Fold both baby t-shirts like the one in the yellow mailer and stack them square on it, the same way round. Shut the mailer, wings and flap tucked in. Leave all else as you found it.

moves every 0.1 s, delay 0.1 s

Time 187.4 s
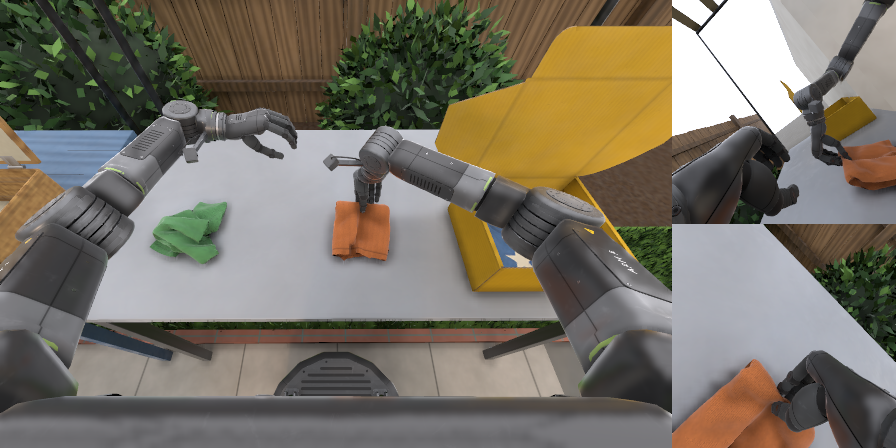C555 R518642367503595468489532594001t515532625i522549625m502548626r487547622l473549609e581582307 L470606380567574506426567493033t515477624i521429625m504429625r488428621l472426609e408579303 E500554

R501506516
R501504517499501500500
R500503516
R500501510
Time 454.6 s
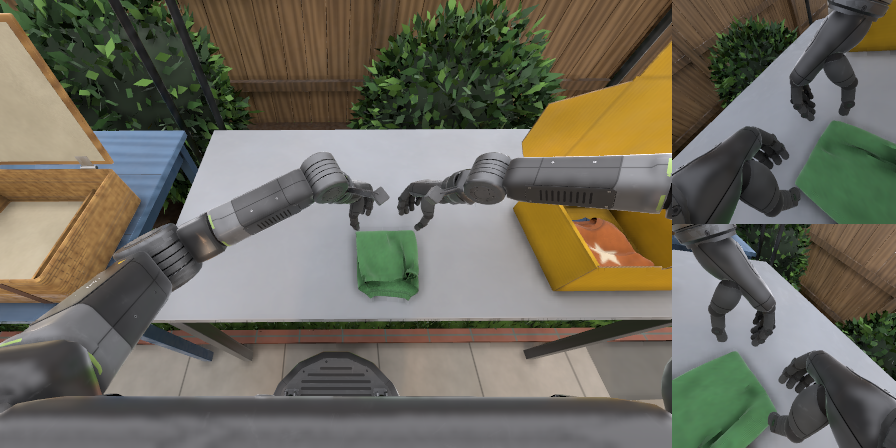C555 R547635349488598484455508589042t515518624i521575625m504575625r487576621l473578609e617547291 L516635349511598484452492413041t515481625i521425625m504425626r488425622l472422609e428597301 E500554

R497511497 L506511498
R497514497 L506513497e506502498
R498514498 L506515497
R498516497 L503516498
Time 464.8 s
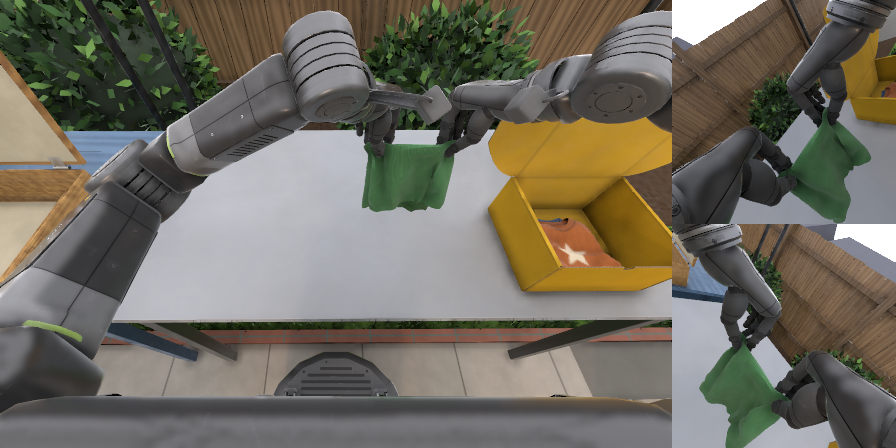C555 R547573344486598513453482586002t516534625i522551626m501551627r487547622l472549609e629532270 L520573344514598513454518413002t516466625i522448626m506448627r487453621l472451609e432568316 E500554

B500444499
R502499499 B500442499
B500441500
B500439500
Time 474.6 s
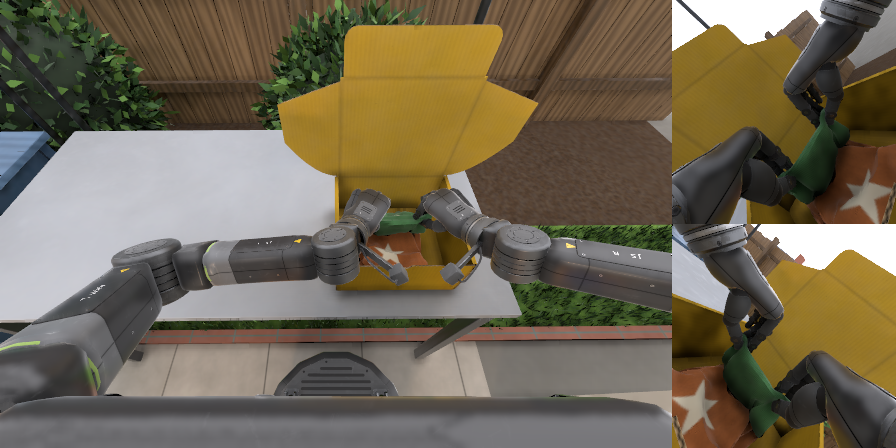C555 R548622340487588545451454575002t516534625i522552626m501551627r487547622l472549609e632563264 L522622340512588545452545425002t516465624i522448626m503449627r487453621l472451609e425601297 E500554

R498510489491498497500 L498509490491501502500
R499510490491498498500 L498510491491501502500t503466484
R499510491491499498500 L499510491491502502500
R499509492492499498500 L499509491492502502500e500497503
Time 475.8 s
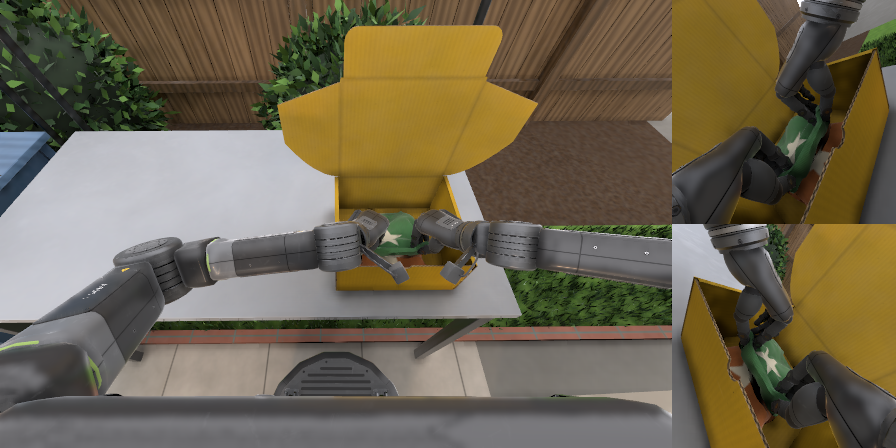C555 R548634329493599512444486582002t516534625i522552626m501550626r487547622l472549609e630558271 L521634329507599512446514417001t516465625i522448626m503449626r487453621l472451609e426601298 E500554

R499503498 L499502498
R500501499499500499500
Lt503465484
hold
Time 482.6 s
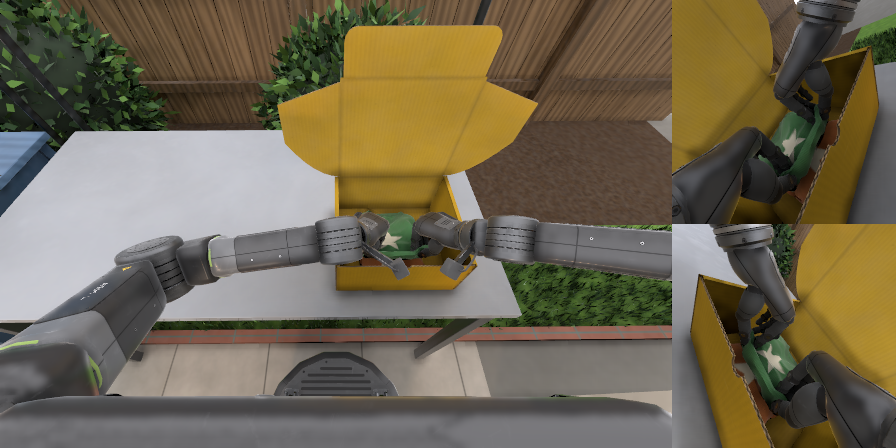C555 R548635328494600505443493582002t516534625i521552626m502550626r487548622l472549609e629557273 L522635328505600504444507417002t517465625i522447626m506449627r487452622l472450609e426600298 E500554

R500498499495498498500t499490500i500511499m501514500r500516500l500517500 L497499499495502502500t498511500i499486500m499487499r500485500l500480500
R500498499495499499500t499487500i500513498m502514499r501510499l501511500 L498498499495502502500t498513500i500484499m500487499r501491499l501486499
R500499498494499499500i500512498m502510499r501508499l501507499 L499498498495501501500i500489498m500490500r501493499
R500498497494498498500t500497500i500506500m501505500l501505499 L499498498494501501500t500503500i500497499m500495500l500498500
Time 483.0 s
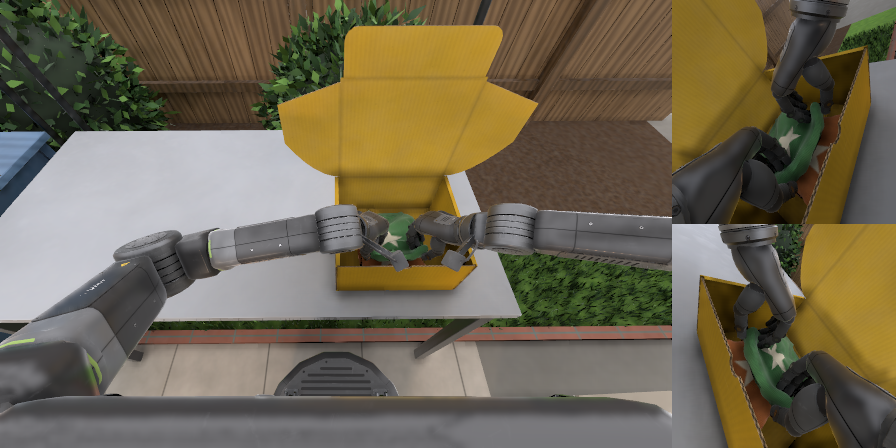C555 R549635327496600497441500581025t515526624i521565625m504566625r487565622l472567610e628554275 L521635327503600497442499419026t515474624i521432626m504435625r488436622l472431609e427599299 E500554

R499498498495498498500i500501501m500501501e496491508 L498499498494502501500l500499500
R499499498495498499500t500504500i500502501m499501501r500499500l501500500 L498499498495502501500t500499500
R499499498495498499500t500508499i500499500m500499500r500497500l500497500 L499499498495501501500t500499500i500501500m500501500
R500498497494498499500t500511498i500498499m500498499r500496500l500496500 L499499497495502501500i500501500
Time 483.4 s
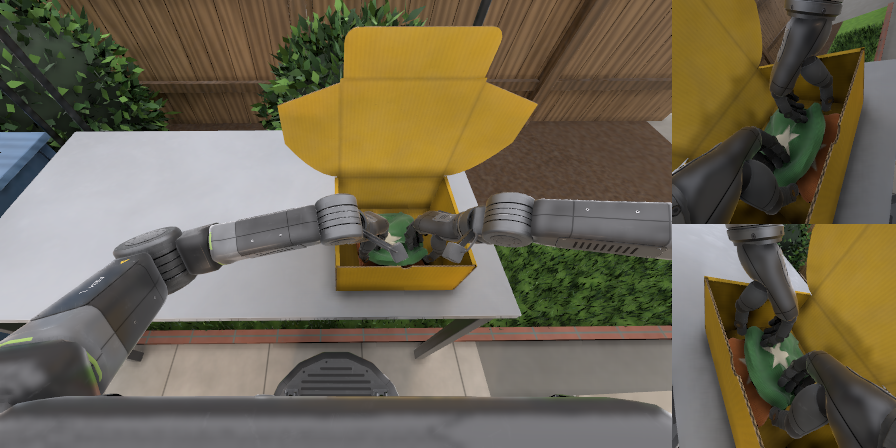C555 R549635326498599489439508579029t515526624i521570626m504569626r487568621l473570609e627551278 L520635326501599488440491420029t515475624i521431625m504431625r488431622l472429609e427598300 E500554

R500497497495498499500t500507499i500498499m500498499 L499497497495502500500
R500493498t500502500i500499500 L498493498
R500488499t500498500i500501500l500499500 L498488499
R500485499500501501500t500497501r500499500 L498484500501500499500e498492506
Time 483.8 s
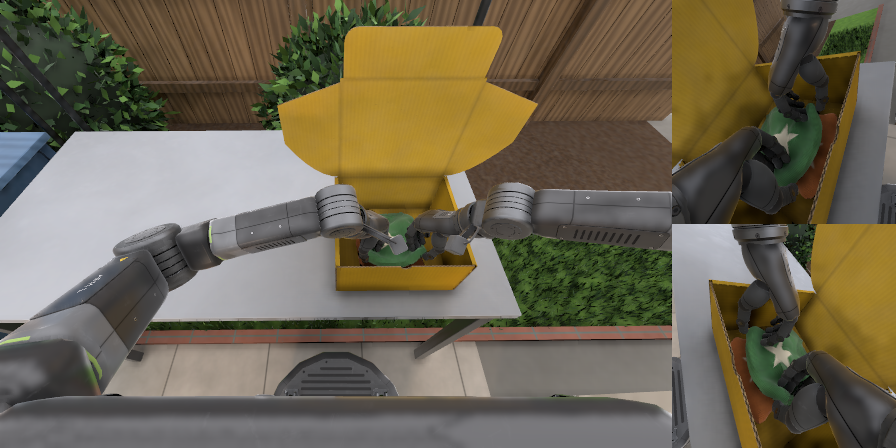C555 R549634325500599483438513577019t515534623i521568625m504567625r488565621l473567609e626549279 L520634325500599483439487422028t515475624i521432625m504432625r488431622l472429609e427597301 E500554

R500483500l500499500 L498482501
R500481501501500502500t500493501i500499501m500501501r500504500l500504500 L498482501501499498500
R500480502502500502500 L498480502
R501480503503502502500e505492491 L497480502502499498500
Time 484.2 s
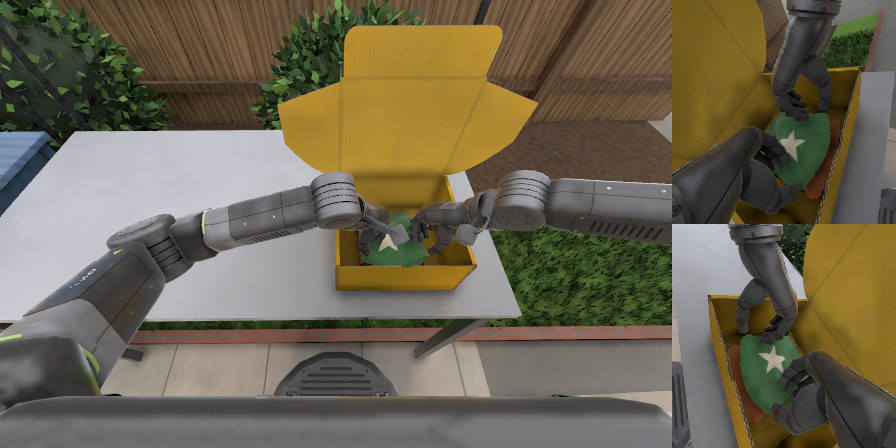C555 R550626326497599484438510578025t515528624i521569625m504568625r488566621l473568609e627547276 L520626326503599484439489421028t515475624i521432625m504432625r488431622l472429609e427593303 E500554

R501479504503502501500 L497480504504498498500
R501479506503502502500 L497480505504498498500
R501481506503502502500 L497480506503498498500
R501483507503502502500 L497482507503498498500
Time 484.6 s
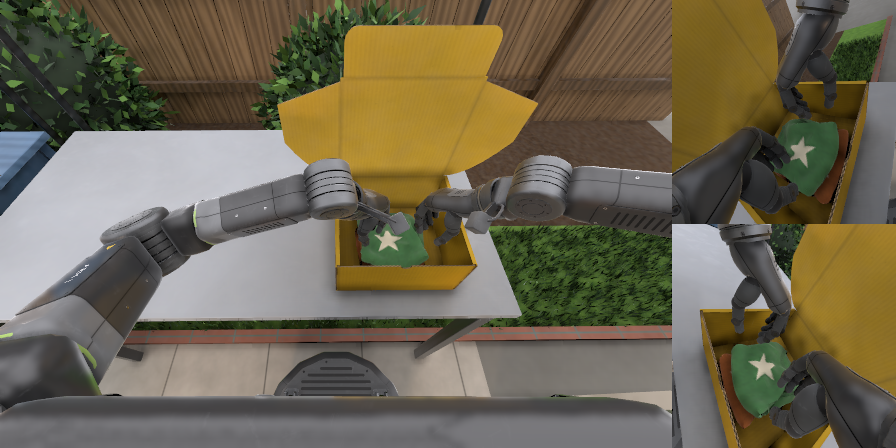C555 R550619328495599488440506579028t515525624i521568626m504568626r487568621l473570609e629544273 L519619328505599488441494420028t515475624i521432625m504432625r488431622l472429609e426591305 E500554

R501484507503502501500 L497484508503498499500
R501485508503501501500 L497486508503499499500
R501487507503501501500 L498487507502499498500
L498493503501499499500
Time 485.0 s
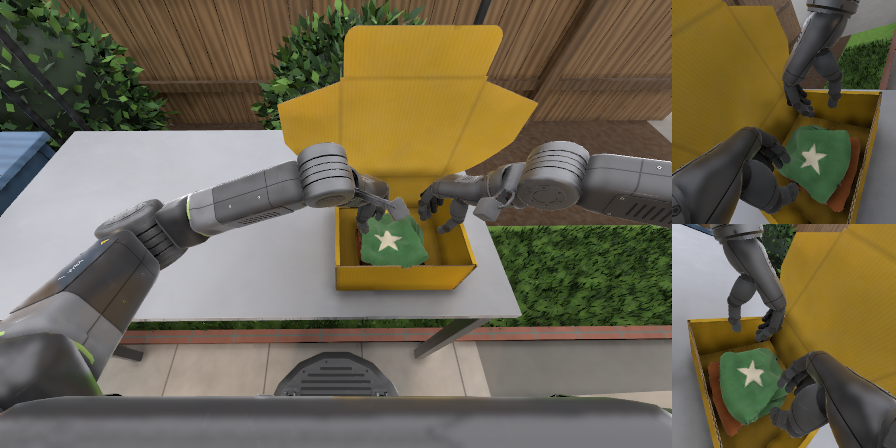C555 R551612332492599493442501581028t515525624i521568626m504568626r487569621l473570609e630543271 L518612332508599493443499418028t515475624i521432625m504432625r488431622l472429609e425588306 E500554

R499497500
L499499499
hold
L500500499
R497504498 L501504498
R496510496500501499500 L503509496500500501500
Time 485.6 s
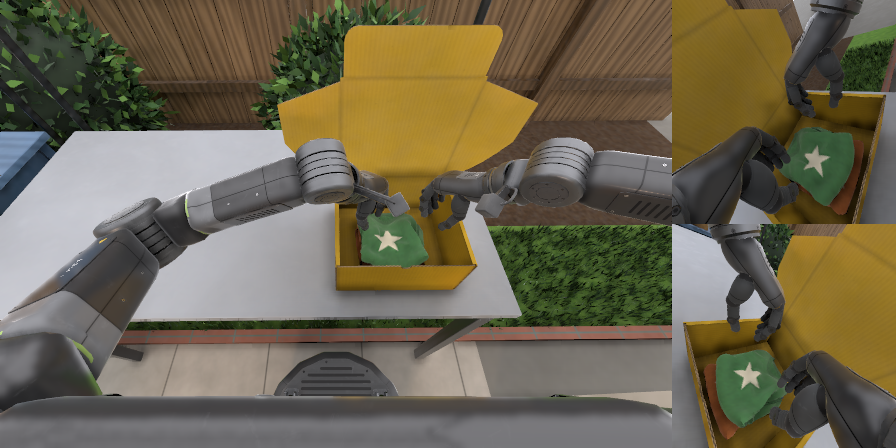C555 R551611332491599494442500582028t515525624i521568626m504568626r487569621l473570609e630543270 L518611332508599494443500418028t515475624i521432625m504432625r488431622l472429609e425588307 E500554

R495513495 L504513495500499501500
R495513496499501499500 L505514495500499501500
R496515496499501498500 L505515496500499501500
R496516496 L504516496499499501500
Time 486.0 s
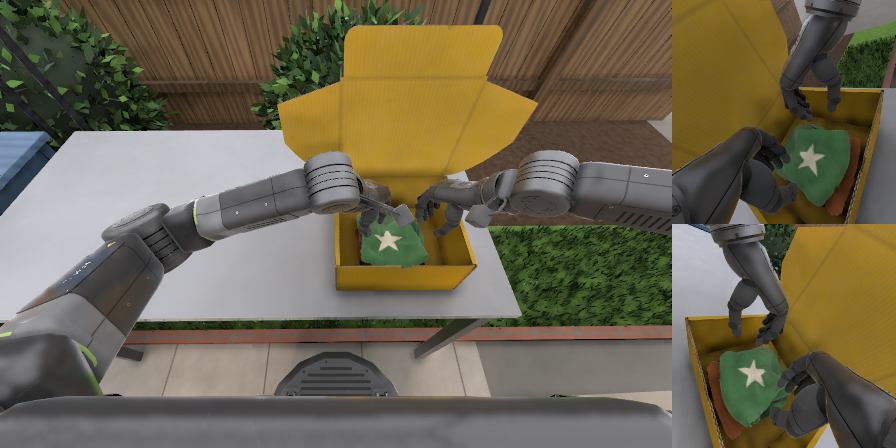C555 R550616331492599493443501582028t515525624i521568626m504568626r487569621l473570609e629544272 L520616331507600494444499417028t515475624i521432625m504432625r488431622l472429609e427590306 E500554

R496518495500501498500 L503518496499499502500
R496519496500501498500e496505509 L503519496500499502500e504505497
R497520497499501498500 L502520496500499501500
R498520498 L500520497499499501500
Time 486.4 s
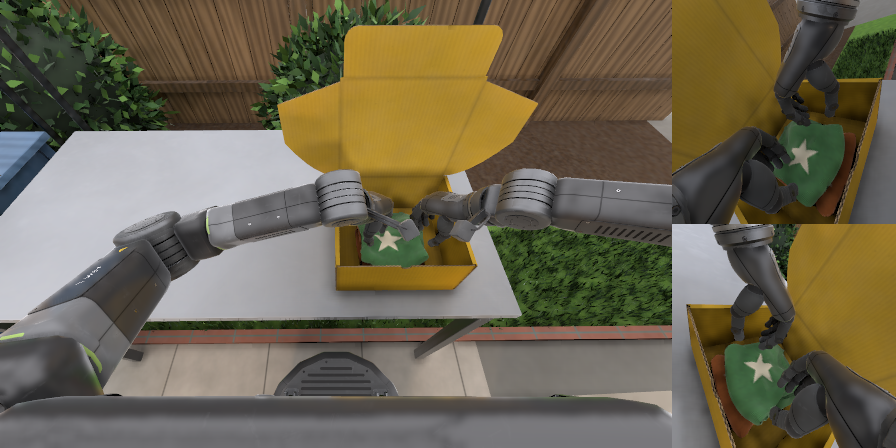C555 R549624330495600493444503583028t515525624i521568626m504568626r487569621l473570609e628547275 L522624330505600493445496416028t515475624i521432625m504432625r488431622l472429609e429593304 E500554

R498520498 L499521498
R499520498 L499520498
R499519498499500500500 L499520498499500500500
R499517498 L499517499
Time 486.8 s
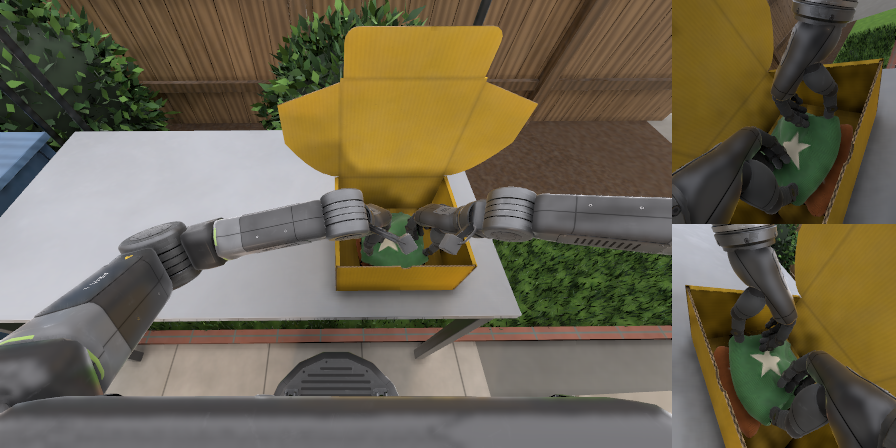C555 R548632329496600492445504583028t515525624i521568626m504568626r487569621l473570609e626551278 L522632329504600492446495416028t515475624i521432625m504432625r488431622l472429609e429597302 E500554

R499516498 L499516498
R499515497 L499515497
R500513497 L499513497
R500512497 L499512497
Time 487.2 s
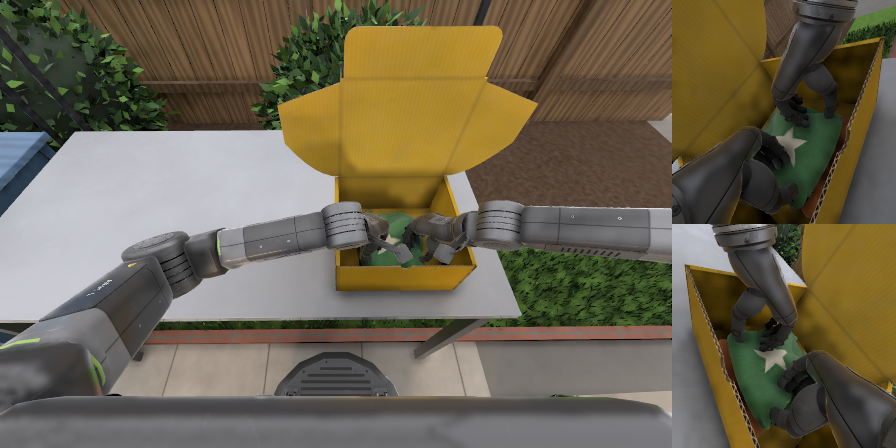C555 R548641328496599491445505583028t515525624i521568626m504568626r487569621l473570609e625555280 L522640328504600491446494416028t515475624i521432625m504432625r488431622l472429609e429600299 E500554

R499508497 L499508497
R499503497 L499504497
R500495498i500501499 L499497498m500499501
R500488499e501491499 L499489499r499500500e500494506
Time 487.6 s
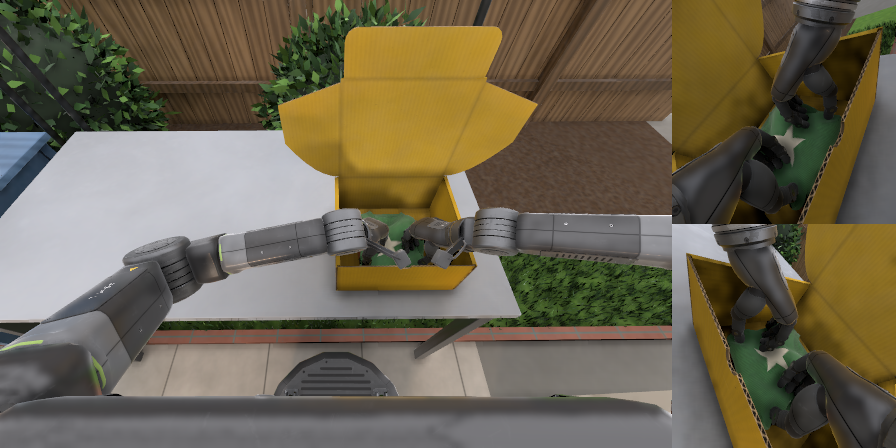C555 R548643328496600492445504583027t515525624i521568626m504568625r488568621l473570609e625557280 L523643328504600492446495416028t515475624i521432625m504432625r488431622l472429609e429601299 E500554

R499482500500500499500e502488498 L499482500500500500500e500491508
R499478500501500499500m500501500e504487496 L498478500501500500500
R499474500502500500500i500500501 L499474500502500500500
R500472500502500500500 L499472500502500500500r501500500
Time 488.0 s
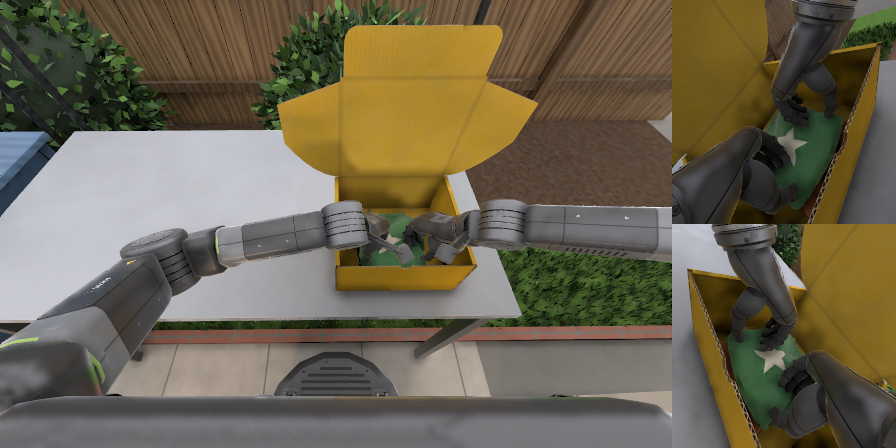C555 R548637328496600492445505583028t515525624i521569625m504568626r488568621l473570609e626552279 L522637328504600492446495416028t515475624i521432625m504431626r487431622l472429609e429598300 E500554

R501471500503500500500m500499500 L498471501503500500500
R502471501503500500500m500499500 L496470502504500500500
R503472502503500500500 L495472501503500500500
R503473502503500500500 L495473501503500500500
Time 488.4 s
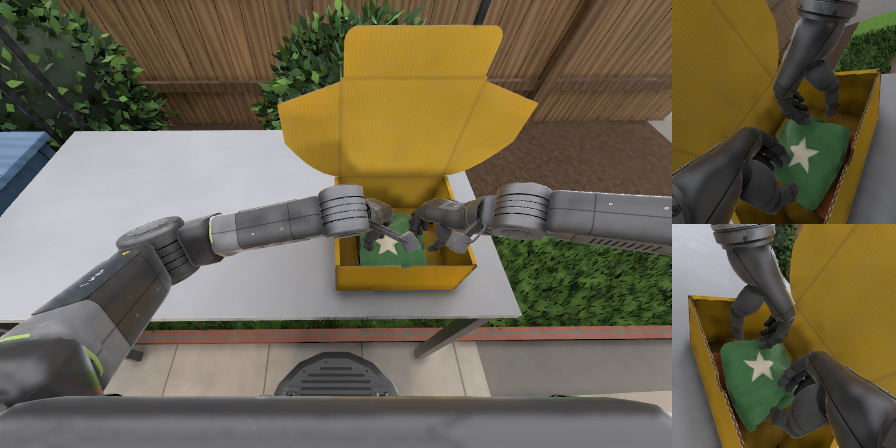C555 R549626329496600496445501583029t515525624i521569626m504569625r488568621l473570609e629548274 L522626329503600496446498416028t515475624i521432625m504431626r488431622l472429609e429594304 E500554

R504474502503500500500 L494475502503500500500
R504477502503500500500 L494477502503500500500
R504479502503500500500 L494479502503500500500e497487507
R504482502502500500500 L495482502
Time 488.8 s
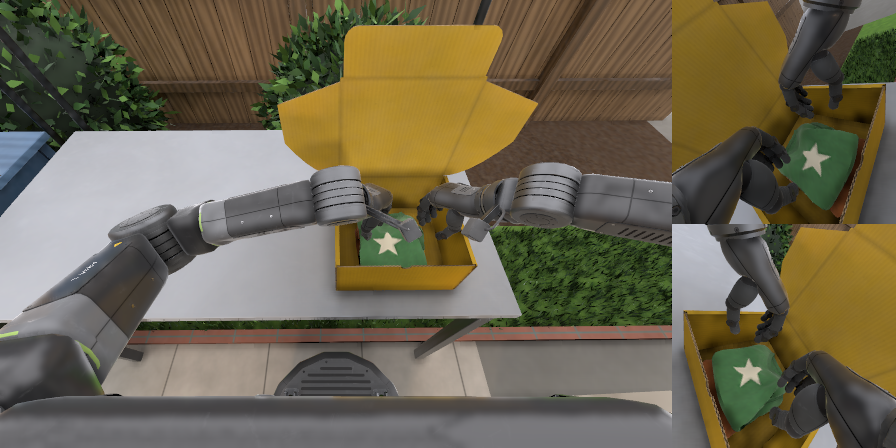C555 R551614330496600501445497583028t515525624i521569626m504568625r488568621l473570609e631545269 L520614330504600501446503416028t515475624i521432625m504431626r488431622l472429609e428590306 E500554

R502489501 L496489501501500500500
hold
R499499499
hold
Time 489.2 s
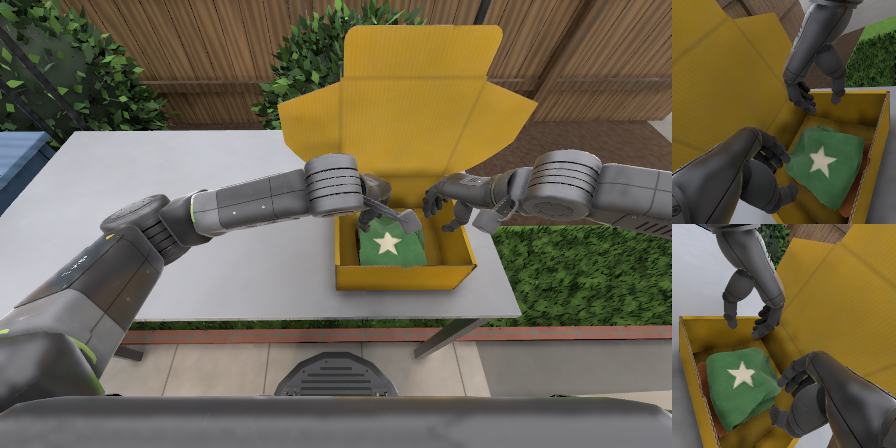C555 R553610331496600503445496583028t515525624i521569626m504568625r488568621l473570609e632544267 L518610330504600503446504416028t515475624i521432625m504431626r488431622l472429609e427587308 E500554

L499499499
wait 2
Re501507499 Le500500500
Re501513497
Re501517496
Re501518496
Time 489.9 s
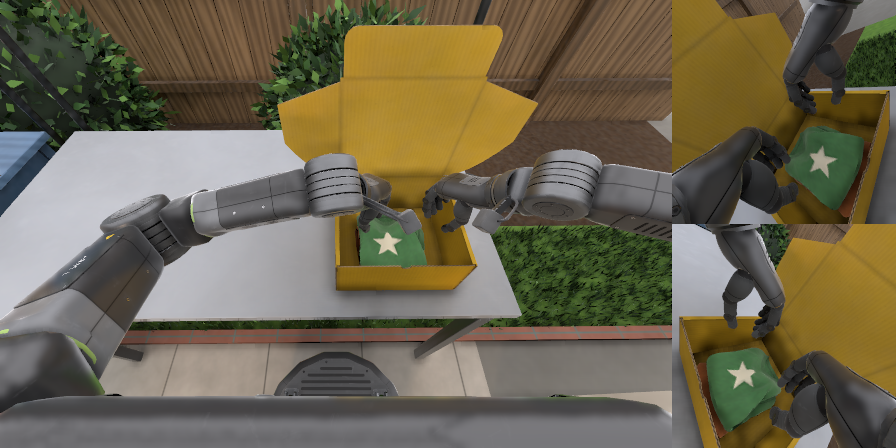C555 R553610331496600502445496583028t515525624i521569626m504568625r488568621l473570609e632547266 L518610330504600503446504416028t515475624i521432625m504431626r488431622l472429609e427587308 E500554

Re501516496
Re500515497
Re500514497
Re500513497
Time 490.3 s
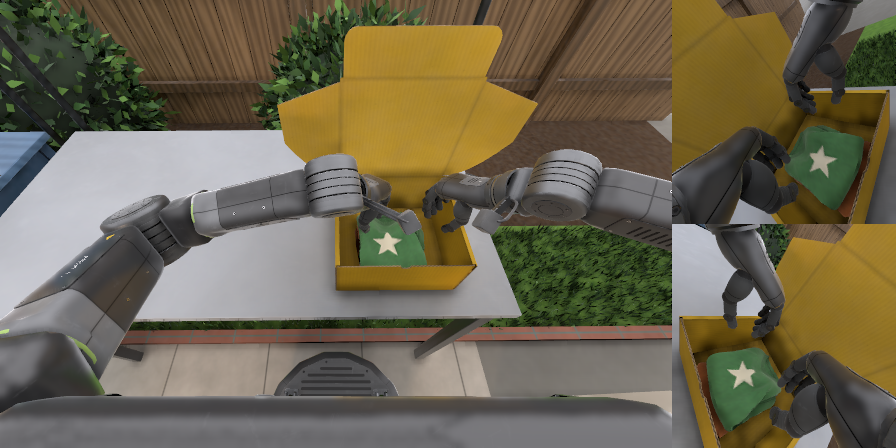C555 R553610331496600502445496583028t515525624i521569626m504568625r488568621l473570609e632554265 L518610330503600503446504416028t515475624i521432625m504431626r488431622l472429609e427587308 E500554

Re499516497
Re499516497
Re498517497
Re498517497
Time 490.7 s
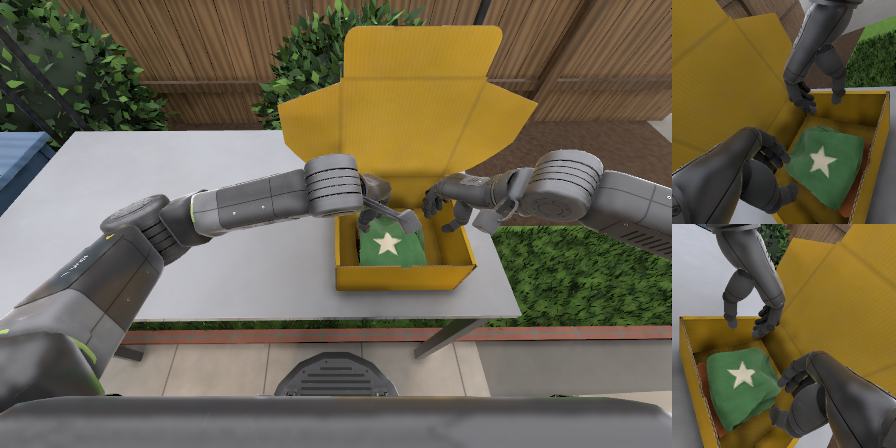C555 R553610331496600502445496583028t515525624i521569626m504568625r488568621l473570609e632560264 L518610330504600503446504416028t515475624i521432625m504431626r488431622l472429609e427587308 E500554

Re497517497
Re497518497
Re496520497
Re495522497
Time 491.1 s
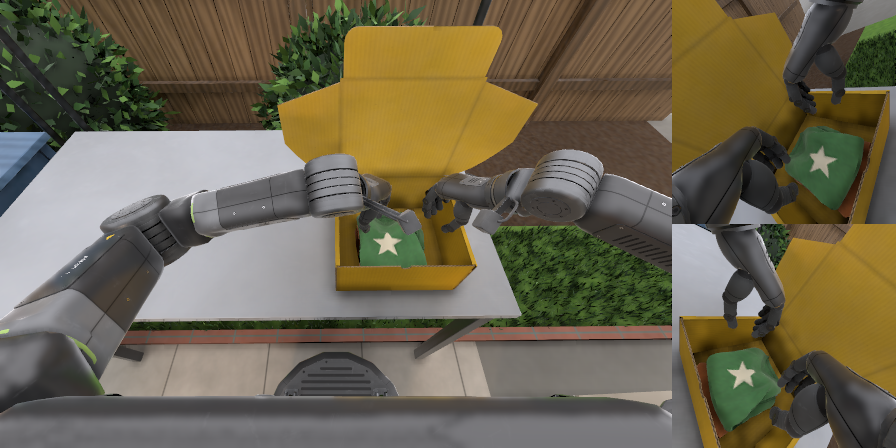C555 R553610331496600502445496583028t515525624i521569626m504568625r488568621l473570609e631568263 L518610330504600503446504416028t515475624i521432625m504431626r488431622l472429609e427587308 E500554

Re493523497
Re492525497
Re490528497
R498499500501500499500e487530498
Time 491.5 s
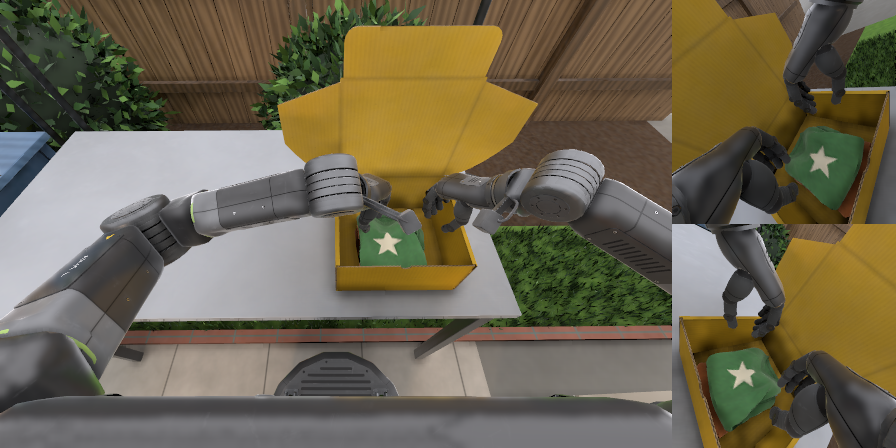C555 R553610331496600502445495583028t515525624i521569626m504568625r488568621l473570609e628577262 L518610330504600503446504416028t515475624i521432625m504431626r488431622l472429609e427587308 E500554

Re484532498
R502497499499501501500t500495500i500505500m500506500r500506500l500506500e488524495 L496497500500499498500t500506500i500494500m500495500r500494500l500494500
R508495499497504504500t500489500i500511500m500511500r500511500l500512500 L492495499498497496500t500511500i500489500m500489500r500489500l501490500
R512493499497505506500t500484500i500516500m500515500r500516500l500516500 L488493499496495494500t500516500i500484500m500485500r500488500l500485500
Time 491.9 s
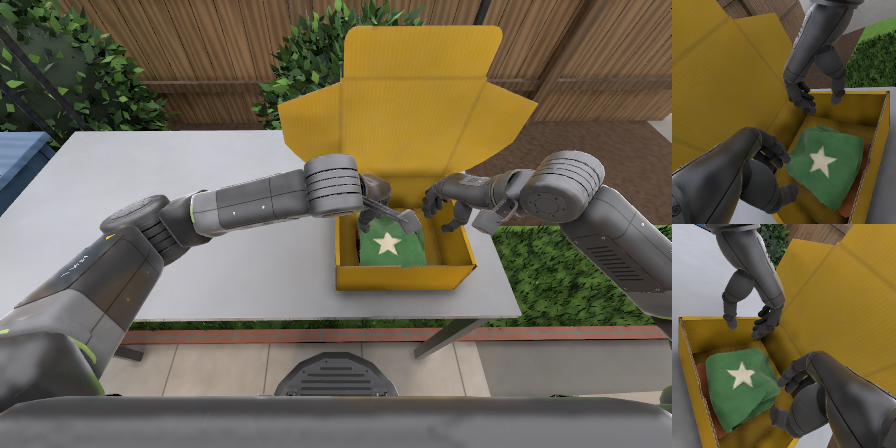C555 R552610331496600503445495583028t515525624i521569626m504568625r488569621l473570609e623589260 L518610330504600503446504416028t515475624i521432625m504431626r488431622l472429609e427587307 E500554

R514492500496506506500t500482500i500517500m500516500r500517500l500517499 L487492499496494493500t500518500i500482500m500484500r500486500l501486500
R514492500496506507500t500482500i500518500m500518500r500517500l500515497 L486492500496494493500t500518500i500482500m500482500r500483500l500486498
R515492501496506507500t500485501i500517500m500519500r500518500l500513495 L485493500496494493500t501515500i500483500m500482499r500480500l500487496
R515493501496506507500t500484499i500516498m500518500r500514500l500512494 L484493501496494492500t500516499i500485499m500483500r500482500l500488495
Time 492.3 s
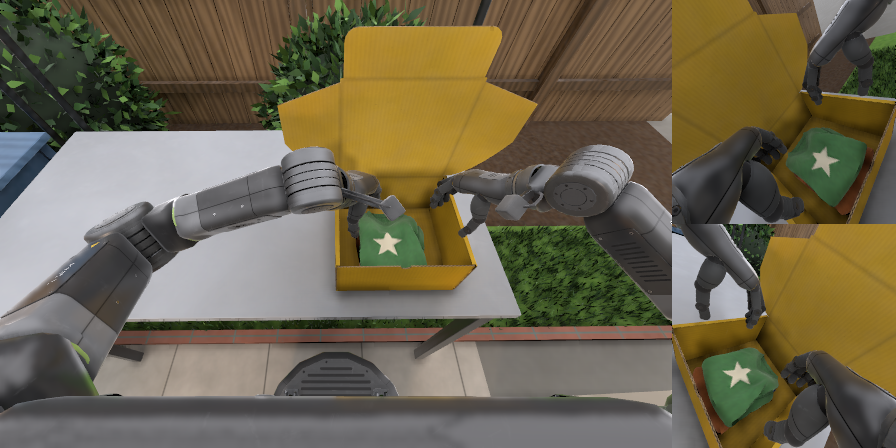C555 R558607331486599498453495588070t515505625i521590626m504589626r487590622l472593608e626587256 L514607330514599498454504411070t515496625i521410626m504411626r488412622l473410609e421589305 E500554

R515493501495506507500t500489498r500509500l500507496 L485493501496494492500t500511498l500491495
R516493501495506508500r500506500l499506497 L484493501495494492500i500496499m500494500r500494499l499493496
R517493502495506508500 L483493502495494492500l499496498
R518493502495507508500 L481493502495493492500
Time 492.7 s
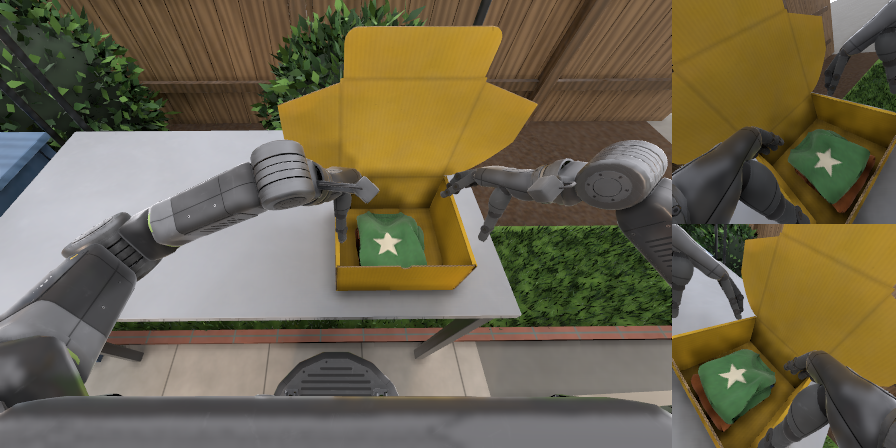C555 R564605331476597494460496592096t515490624i521604625m504606626r487604622l473602604e629583251 L509605331524597494462504408096t515511623i521395624m504395626r488395622l473399604e414590301 E500554

R518493503495507508500 L481493503496493492500
R520494503496507509500 L480494503496493490500
R522494504496508511500 L478494504496492489500
R523495504497508512500 L476495504497492488500
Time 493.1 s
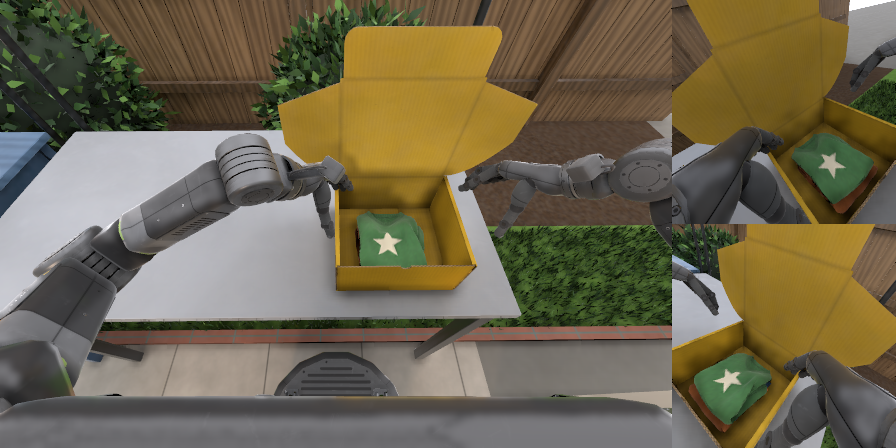C555 R572602332463593490470498595096t515488623i521604625m504606626r487607622l472604602e631580247 L502602332536593491471502404096t515512623i521394624m504393626r488393621l472396602e405592295 E500554

R525494505498508513500 L473495505498492487500
R527495506498508513500 L471495507499492486500
R529495508498508514500 L469495508499492486500
R530495509499508514500 L469496509499492485500
